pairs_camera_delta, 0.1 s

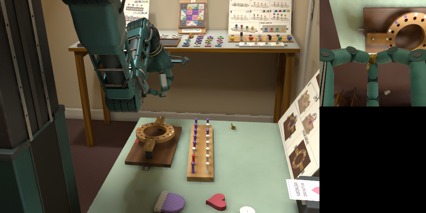R -1 -37 1230, 5 92 40, -66 33 -68, 10, tips 0 -15 136, 11 7 136, -11 6 137. Base. Camera 595, -5 -92 -40

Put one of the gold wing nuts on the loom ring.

position x=+1 y=+18 z=+8 rotation rx=+0.1 ry=+0.0 rz=+0.0 grip=-10 thumb thumb_x=+0 thumb_y=+5 thumb_z=-3 index index_x=-4 index_y=-5 index_z=-3 middle middle_x=+1 middle_y=-2 middle_z=-1 | base forward=+0 left=+0 turn_left=+0.0
